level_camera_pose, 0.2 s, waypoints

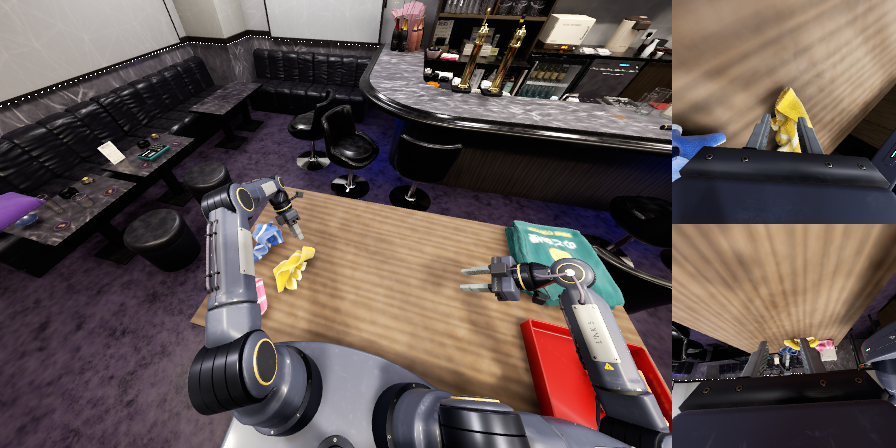R 385 614 302, -65 71 29, -41 0 -91, 44. L -156 733 557, 36 85 -39, 56 -53 -64, 38. Base. Camera 823, 0 76 65, 100 0 0
R596654325435571529459500409044 L461683389536585461556447436038 B500500500

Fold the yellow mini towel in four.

R596654326435571529459500409044 L461687389543580458558440444038
